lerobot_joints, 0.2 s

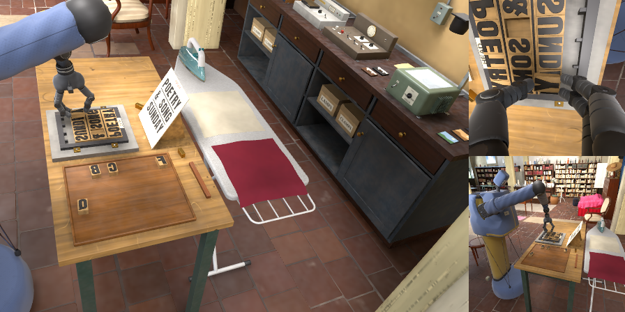R joints 113 -3 -110 113 -66 6 27, 566 205 942, 13 -1 -99, -99 5 -13, 46, tips 0 -35 176, 15 34 178, -15 34 178. Torso joints 678. Base. Camera 507 -1172 1917, 40 65 -64, 91 -38 18
{"j1.pos": 112.5, "j2.pos": -3.2, "j3.pos": -110.3, "j4.pos": 113.1, "j5.pos": -65.7, "j6.pos": 5.7, "j7.pos": 27.5, "grip.pos": 30, "thumb_x.pos": 0.0, "thumb_y.pos": -34.9, "thumb_z.pos": 176.5, "index_x.pos": 15.2, "index_y.pos": 33.8, "index_z.pos": 178.1, "middle_x.pos": -15.2, "middle_y.pos": 33.5, "middle_z.pos": 178.0, "t1.pos": 678.1, "forward.pos": 0.0, "left.pos": 0.0, "turn_left.pos": 0.0}

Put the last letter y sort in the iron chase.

{"j1.pos": 112.5, "j2.pos": -5.0, "j3.pos": -109.9, "j4.pos": 112.4, "j5.pos": -65.2, "j6.pos": 5.3, "j7.pos": 25.8, "grip.pos": 21, "thumb_x.pos": 0.0, "thumb_y.pos": -25.0, "thumb_z.pos": 174.3, "index_x.pos": 15.2, "index_y.pos": 25.4, "index_z.pos": 176.2, "middle_x.pos": -15.2, "middle_y.pos": 26.3, "middle_z.pos": 176.9, "t1.pos": 677.9, "forward.pos": 0.0, "left.pos": 0.0, "turn_left.pos": 0.0}
